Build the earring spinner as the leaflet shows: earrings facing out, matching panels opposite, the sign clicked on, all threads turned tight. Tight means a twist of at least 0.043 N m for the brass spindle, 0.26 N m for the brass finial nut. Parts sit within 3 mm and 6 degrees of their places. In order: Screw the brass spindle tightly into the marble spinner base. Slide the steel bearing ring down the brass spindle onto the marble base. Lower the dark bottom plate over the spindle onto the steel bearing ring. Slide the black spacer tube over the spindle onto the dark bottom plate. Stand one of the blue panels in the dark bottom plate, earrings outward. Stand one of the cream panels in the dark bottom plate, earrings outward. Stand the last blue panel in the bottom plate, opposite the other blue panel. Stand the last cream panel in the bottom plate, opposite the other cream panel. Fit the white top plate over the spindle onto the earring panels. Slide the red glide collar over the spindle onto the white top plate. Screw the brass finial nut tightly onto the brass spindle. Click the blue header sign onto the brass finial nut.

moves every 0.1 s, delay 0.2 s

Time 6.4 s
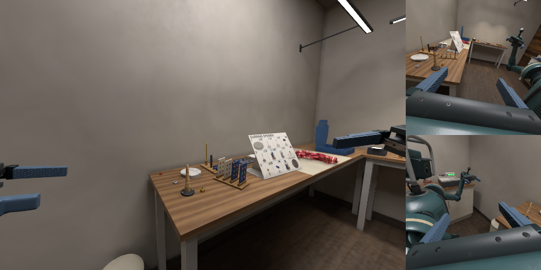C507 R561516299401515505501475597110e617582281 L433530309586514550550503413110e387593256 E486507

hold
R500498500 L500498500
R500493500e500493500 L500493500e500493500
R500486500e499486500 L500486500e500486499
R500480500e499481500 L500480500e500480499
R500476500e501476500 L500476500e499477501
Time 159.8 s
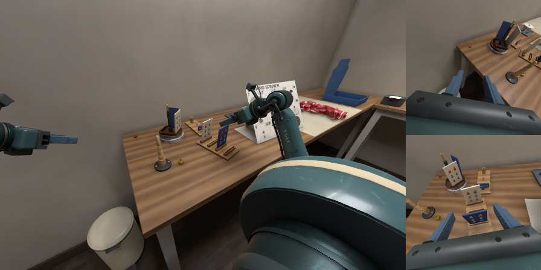C531 R525564387441557557569500573087e578594315 L389562344521556580597499475045e402568240 E455531

R496509502
R495515503500499500500
R494518503
R495518503500499500500
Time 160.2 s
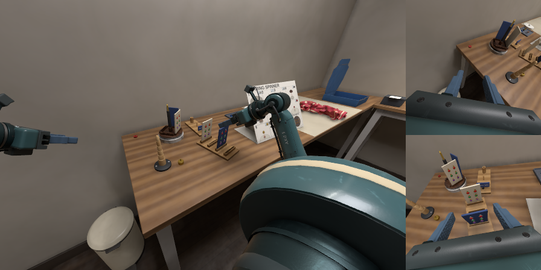C531 R524567388440557556569500573087e577594315 L389562344521556580597499475045e402568240 E455531

R496515503
R497510503
R499507502
hold
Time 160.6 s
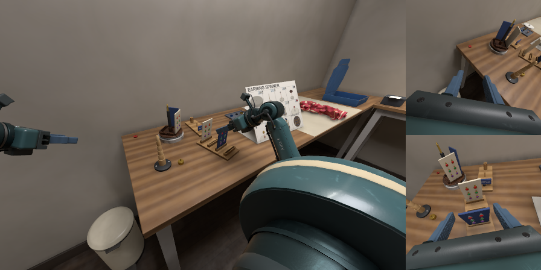C531 R522574389440557556568500574087e576598312 L389562344521556580597499475045e402568240 E455531

hold
hold
R499499500500500500460
R499500500500500500460
R500500500500500500460
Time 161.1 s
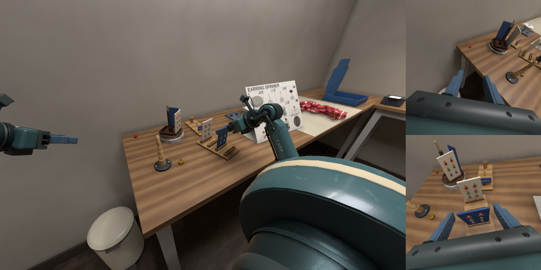C531 R522575389440557556568500574086e576598311 L389562344521556580597499475045e402568240 E455531

R500500500500500500460
R500500500500500500490
R500500500500500500490
R500498500500500500490
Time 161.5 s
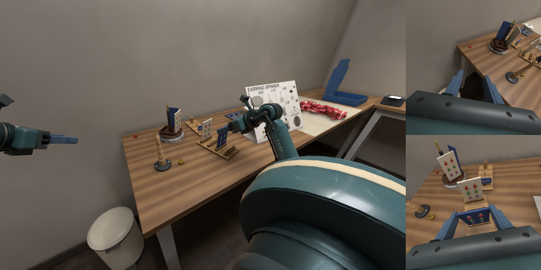C531 R522575389440557556568500574069e576598311 L389562344521556580597499475045e402568240 E455531

R500495500
R501490499
R501485499
R499481498500501500500
R496479496500502500500
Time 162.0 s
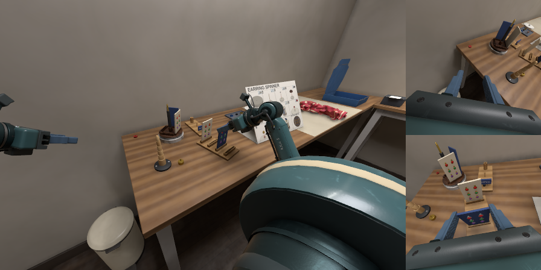C531 R522573389440557556568500574069e576597312 L389562344521556580597499475045e402568240 E455531

R490481491500504500500
R482486485500508500500
R473492480500511500500
R466496477500513501500
